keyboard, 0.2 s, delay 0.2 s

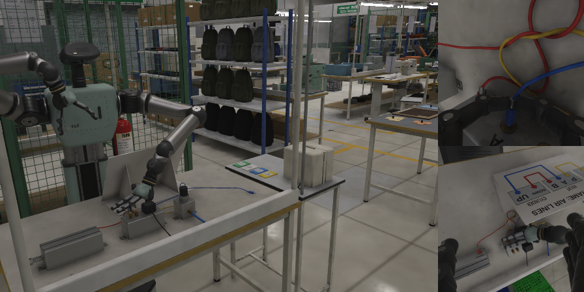R -605 334 1466, 30 94 17, 82 -35 46, 126, tips 0 -75 145, 23 74 147, 0 74 147, -23 74 147. L -377 722 1359, -37 82 -44, 62 57 54, 2, tips 0 12 129, 23 -99 133, 0 -7 131, -23 -98 133. Base. Camera 754, -1 29 96, 100 2 0

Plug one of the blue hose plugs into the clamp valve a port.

L> d5 r2 s6 x2 index 0 -4 -4 ring 0 -1 0
